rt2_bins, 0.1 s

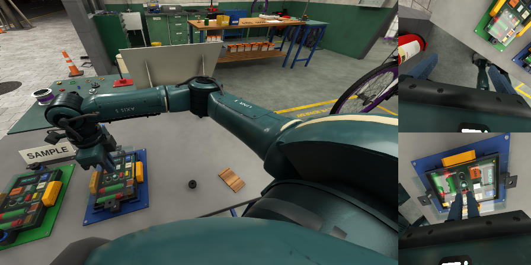R 462 17 87, 0 0 -100, 94 -35 0, 11. L 421 416 237, 0 0 -100, 0 -100 0, 110. Base. Head -37 44. Camera 95 -49 479, 58 -43 -69, -60 -80 0

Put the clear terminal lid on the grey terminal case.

0 128 127 127 128 128 128 255 128 128 128 128 128 128 0 128 128 128 128 128
